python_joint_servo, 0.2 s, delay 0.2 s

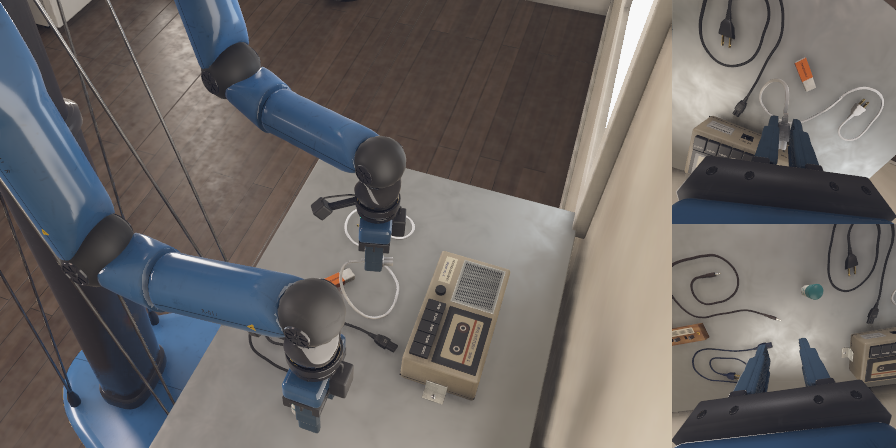R joints 8 7 100 0 -107 -5, 473 -272 173, 0 0 -100, 5 100 0, 42. L joints -24 11 85 0 -96 36, 466 40 118, 0 0 -100, -21 98 0, 18. Torso joints 830. Base. Camera 637 -686 1044, -21 63 -75, 95 31 0
right.servo_j([0.142, 0.127, 1.741, 0.003, -1.867, -0.091])
right.gripper.move(0.042)
left.servo_j([-0.427, 0.191, 1.484, -0.002, -1.678, 0.635])
left.gripper.move(0.018)
torso.move(0.830)
base.move(0.000, 0.000, 0.000)

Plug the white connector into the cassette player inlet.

right.servo_j([0.142, 0.127, 1.739, 0.000, -1.866, -0.091])
left.servo_j([-0.483, 0.335, 1.080, 0.001, -1.408, 0.430])
left.gripper.move(0.000)
